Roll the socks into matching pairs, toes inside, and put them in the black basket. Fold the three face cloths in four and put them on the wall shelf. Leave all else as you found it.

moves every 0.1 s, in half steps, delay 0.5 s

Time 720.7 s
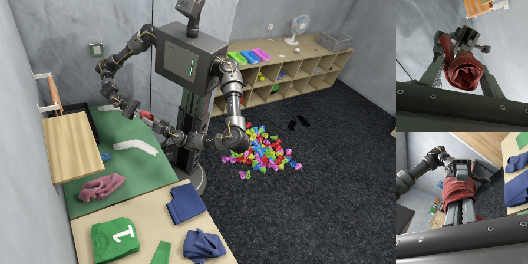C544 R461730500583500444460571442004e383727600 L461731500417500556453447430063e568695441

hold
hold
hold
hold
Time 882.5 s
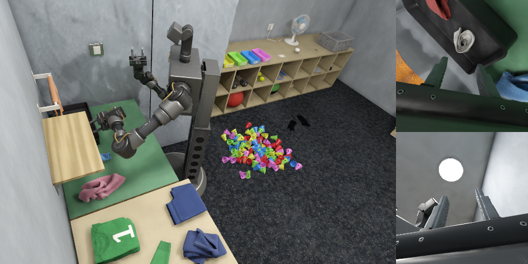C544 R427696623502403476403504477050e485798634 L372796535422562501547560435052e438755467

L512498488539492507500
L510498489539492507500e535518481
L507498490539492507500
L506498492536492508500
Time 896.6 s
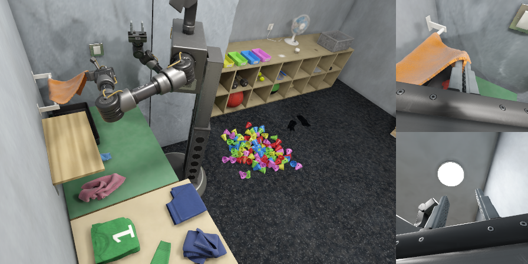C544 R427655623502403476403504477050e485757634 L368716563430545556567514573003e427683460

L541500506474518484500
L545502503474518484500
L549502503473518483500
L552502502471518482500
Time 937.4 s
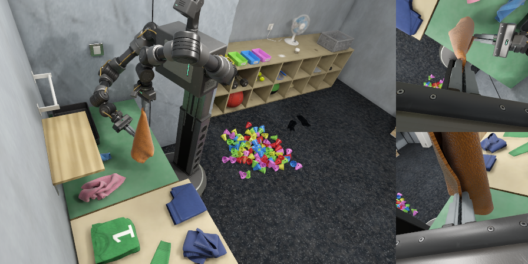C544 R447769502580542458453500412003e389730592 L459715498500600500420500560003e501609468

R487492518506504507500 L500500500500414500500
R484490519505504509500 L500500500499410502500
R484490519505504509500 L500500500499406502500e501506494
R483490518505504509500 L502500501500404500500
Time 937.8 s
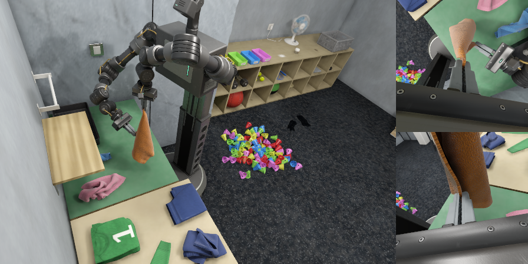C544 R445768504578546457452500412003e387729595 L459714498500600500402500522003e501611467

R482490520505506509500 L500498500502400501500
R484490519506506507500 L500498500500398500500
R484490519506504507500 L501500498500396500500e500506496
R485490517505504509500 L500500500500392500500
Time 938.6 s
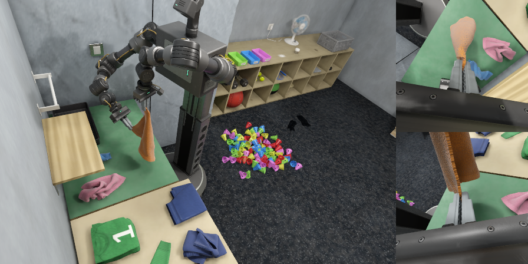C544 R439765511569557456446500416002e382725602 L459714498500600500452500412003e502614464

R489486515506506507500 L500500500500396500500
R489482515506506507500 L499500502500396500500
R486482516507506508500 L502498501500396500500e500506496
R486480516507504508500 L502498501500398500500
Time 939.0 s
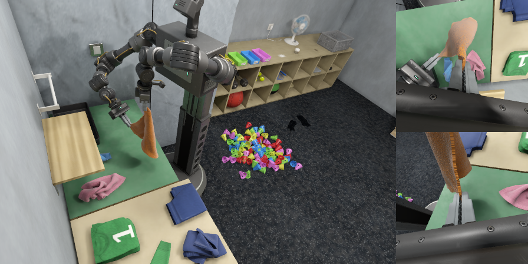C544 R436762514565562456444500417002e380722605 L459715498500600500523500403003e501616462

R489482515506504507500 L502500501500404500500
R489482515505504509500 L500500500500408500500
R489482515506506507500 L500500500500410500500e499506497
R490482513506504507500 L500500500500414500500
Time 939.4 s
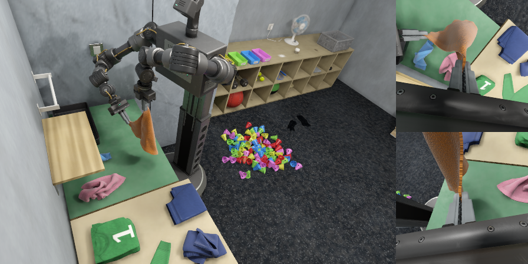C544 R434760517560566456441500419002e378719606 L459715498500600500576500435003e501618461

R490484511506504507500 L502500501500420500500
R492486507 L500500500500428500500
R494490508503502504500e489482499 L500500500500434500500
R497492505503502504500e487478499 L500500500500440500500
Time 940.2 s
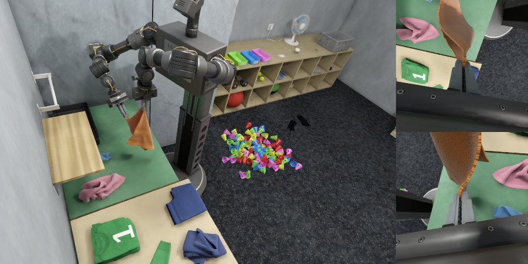C544 R429753523551575458437500423002e373712607 L459715498500600500584500554003e501622459

R503492499507500508500e493480468 L511522490
R504490497510500511500e488466455 L515528487503498499500
R501488498513500515500e487460448 L518534484
R502486496514500518500e488452437 L521538483
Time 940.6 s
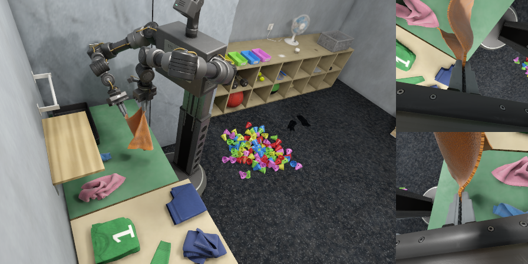C544 R429752523549577459436500424002e371708606 L459715498500600499565501576003e501623459

R501484498516500518500e488442431 L522542482
R503484499516500518500e492438428 L523544480
R503482499518500519500e495434425 L525544481
R503484499518500519500e501428423 L524544482
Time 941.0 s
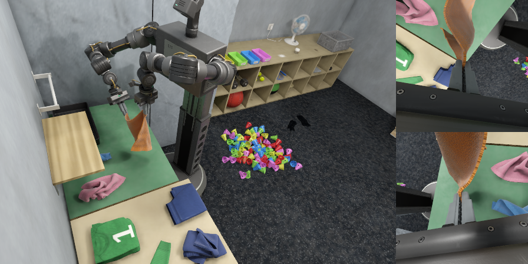C544 R429750523544582463436500423002e369705601 L461720496500600500564500577003e501626456

R501484498516500518500e504428429 L522542482
R501484498514500518500e512436433 L521540483
R502484501515500516500e515448439 L518536484
R502486501512500512500e515450449 L517532488
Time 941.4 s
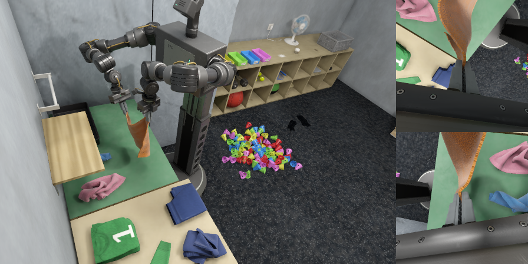C544 R429747523533590472436500423002e367694588 L466728492500600500564500577003e503632452

R500488500510500511500e516460457 L514526489
R500492500507500508500e513466468 L511518492
R500494500504500506500e507470481 L507512494
hold
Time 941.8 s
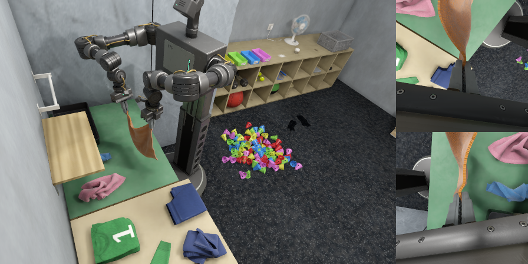C544 R429744522521596482436500423002e368681574 L470737488500600500564500577003e506639448

hold
hold
hold
hold
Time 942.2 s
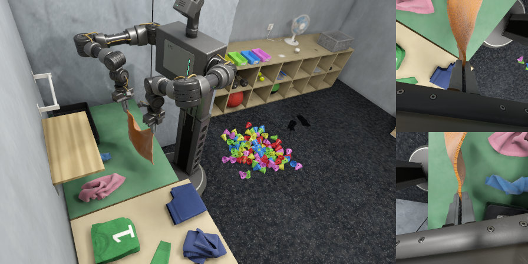C544 R430742522514598489436500423002e371672565 L473741486500600500564500577003e507643446

hold
hold
hold
hold
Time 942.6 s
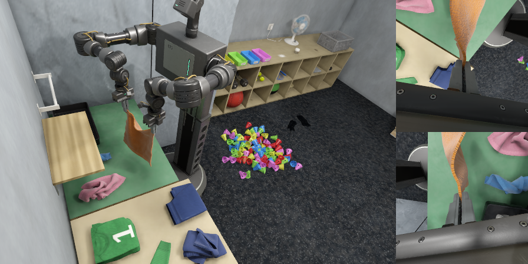C544 R430742522513598488436500423002e371670564 L473742486500600500564500577003e508644445

hold
hold
hold
hold
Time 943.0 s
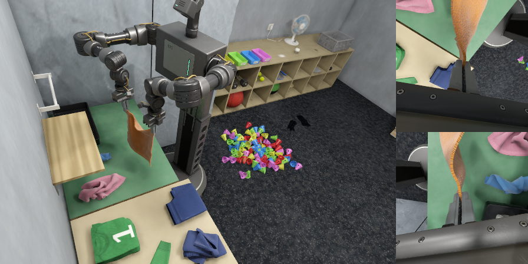C544 R430742522513598488436500423002e371670564 L473742486500600500564500577003e508644445

hold
hold
hold
hold
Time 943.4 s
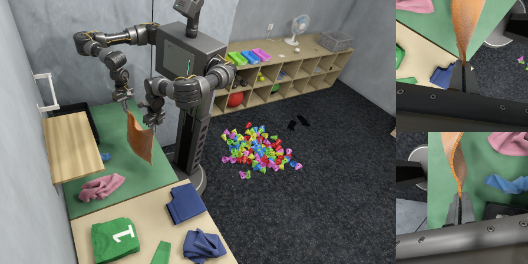C544 R430742522514598488436500423002e371670564 L473742486500600500564500577003e508644445

hold
hold
hold
hold
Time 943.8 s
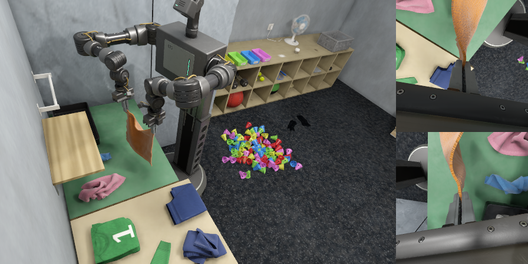C544 R430742522513598488436500423002e371670564 L473742486500600500564500577003e508644445

hold
hold
hold
hold
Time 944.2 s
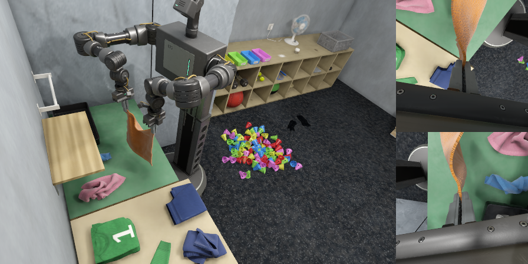C544 R430742522513598488436500423002e371670564 L473742486500600500564500577003e508644445

hold
hold
hold
hold
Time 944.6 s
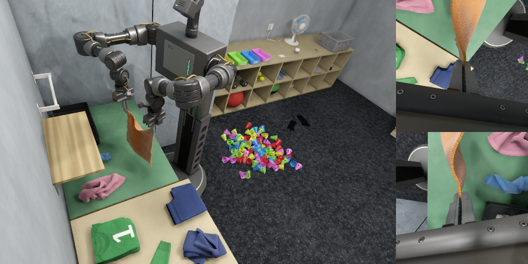C544 R430742522513598488436500423002e371670564 L473742486500600500564500577003e508644445

hold
hold
hold
hold
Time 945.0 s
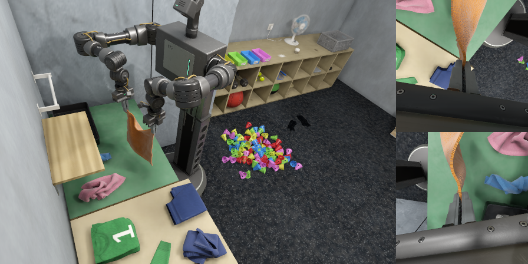C544 R430742522513598488436500423002e371670564 L473742486500600500564500577003e508644445

hold
hold
hold
hold
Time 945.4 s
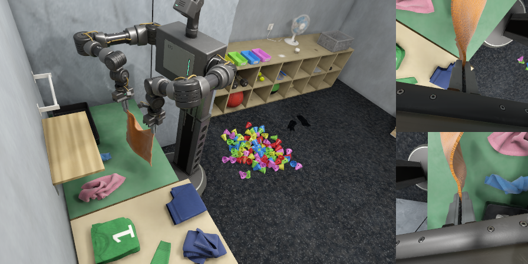C544 R430742522513598488436500423002e371670564 L473742486500600500564500577003e508644445

hold
R511504510504502497500e502492496 L510504507501500498500
R521508521506502496500e503484493 L522510515504502495500
R536516537511502492500e504478491 L541520526511502492500
R548522549512504488500e505478489 L555530534514504489500
R554528558516506485500e504490491 L565538541516504485500
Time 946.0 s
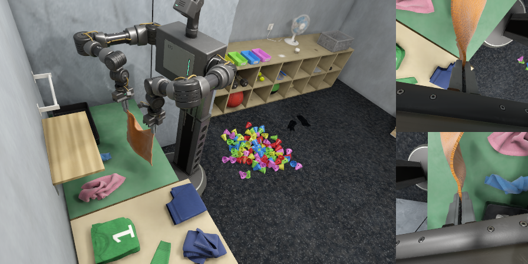C544 R430742522513598488436500423002e371670564 L473742486500600500564500577003e508644445

R555530561516506485500e506514492 L566540544517504483500e503542493
R553536558516504485500e504538497 L561544539516504485500e507548490
R545538550513504486500 L550546534514504489500e507550490
R529540531511502492500 L534546522511502492500
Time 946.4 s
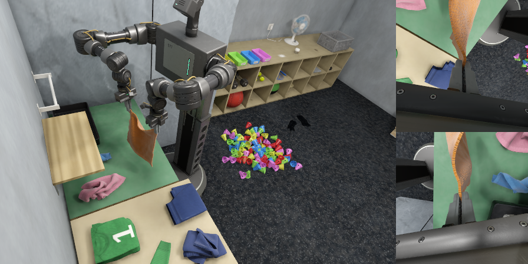C544 R434744528517598493435506424002e372667563 L478745490504600505565494576003e508645445

R514538513 L517544510
R500542500 L502546496
R491546491 L492548489
R483550483 L483548483
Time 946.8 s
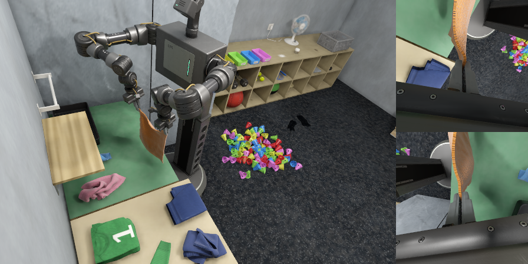C544 R445751539526597502434520428002e373669561 L491753498514598515566480572003e509654443

R481550480 L478548481500502500500
R477548478 L477548478
R476546476 L478546476
R475546473497502501500 L475544473498498504500
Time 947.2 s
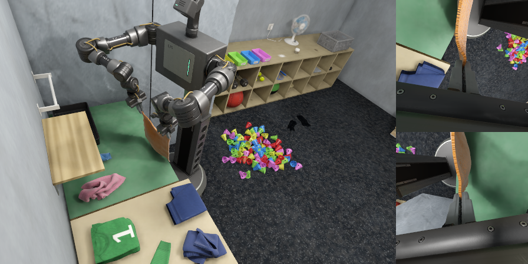C544 R447759541528596505434524429002e374678561 L494762499516597518566476571003e510664442

R472542469496502503500 L472544469496500505500
R469542468496500505500 L468542465496500505500e489518508
R465540462494500504500 L464542463496500505500
R463540461493500506500 L463540461493500506500
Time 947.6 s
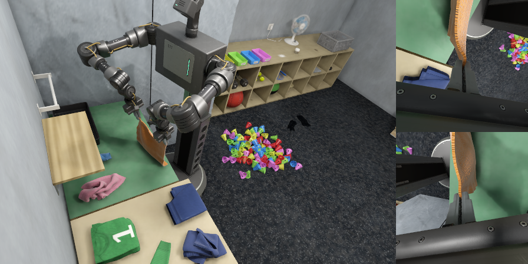C544 R443769537528596506434524429002e374685563 L489772495517597518567475570003e509671442

R462540463493500506500 L463540461493500506500
R465538462495500506500 L463538461493500506500
R463538461495502506500 L463536461495500506500
R463536461493502506500 L461536460495500506500e498534510
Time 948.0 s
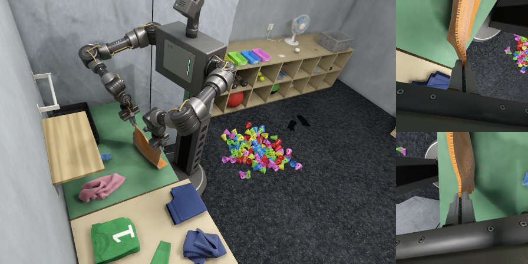C544 R438778531527596503433521429002e375689565 L484781489514598516567479571003e509676443

R460538457493500506500 L460538459495500506500e499538511
R457538456495500506500 L457540456493500506500
R456538453495500506500 L454540452493500506500
R456538453493500506500 L454538452495500506500
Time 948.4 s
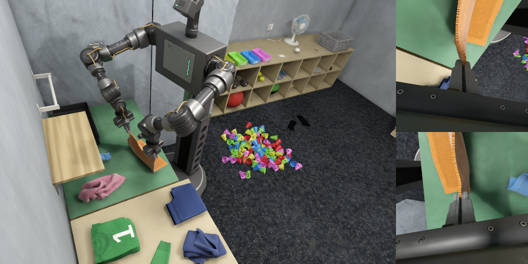C544 R431785524524597500433516428002e376693565 L477788482511599512568484572003e507680445

R458536454493500506500 L456536453495500506500
R461530460493500506500 L462530458493500506500
R468526465493500506500 L468526465493500506500e492528518
R474520475492502507500 L475518473492500507500e500524509
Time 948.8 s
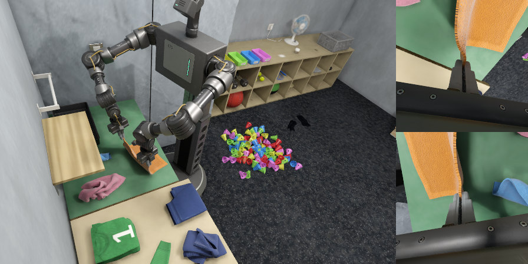C544 R422794515520598496432511428002e379696563 L468797472507599508568489572003e506687448

R483512483492502507500 L483512483492500507500
R497500496491500509500 L495502496489500508500
R509490509490500511500 L507492508489500510500
R521482521488500512500 L521482521488500512500
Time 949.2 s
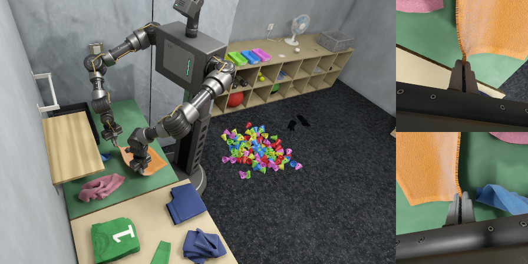C544 R414800506517598492432506427002e382699559 L459804463504600504569494573003e502692452

R529478531488500512500 L530476530488500512500
R536478537489500510500 L534478536488500512500
R539482540489500510500e487500523 L535482538488500512500
R537492539486500511500e493508519 L535492538488500512500
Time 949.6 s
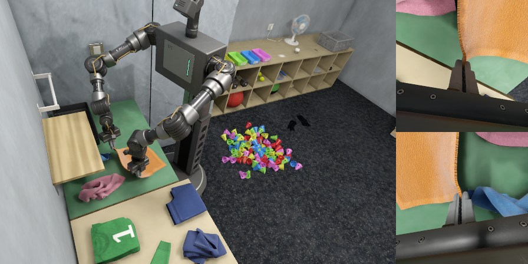C544 R411802503511598487432498427002e383700559 L457806461499600499569501573003e502695453

R535500538485500513500 L536500537488500512500
R540510543485500513500 L537508539487500514500
R541512544487500514500 L538512542485500513500
R541518544487500514500 L540518543485500513500
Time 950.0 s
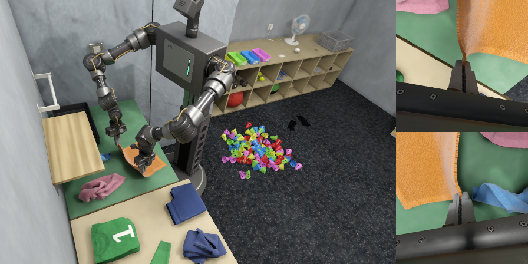C544 R417798509504598479432487428002e379700564 L463802467491599490568513572003e508693448

R538516537487500514500 L535516538487500514500e525550512
R529514531489500510500 L529514529490500511500e526544510
R519508520492500507500 L519510520492500507500e516530508
R508504511 L509504509e504514506
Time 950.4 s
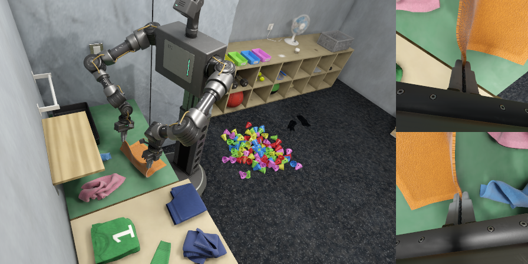C544 R425799518496595469434474430002e379703568 L470802474482597482566525570003e513696447

hold
hold
R500500500
hold
